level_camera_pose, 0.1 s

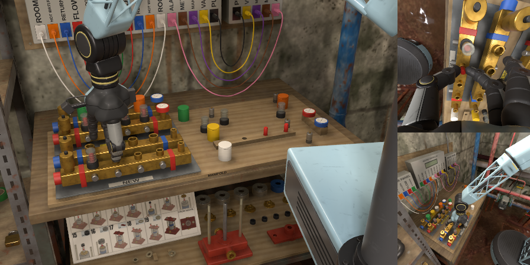R -218 531 894, -2 100 5, -40 -6 92, 9, tips 0 -19 176, 30 95 177, 0 13 178, -30 95 176. Camera 630, -1 48 88, 100 2 0
R445633473498600505460494592009t500500500i500500500m500500500r500500500

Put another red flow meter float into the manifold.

Rt500499500r500501500
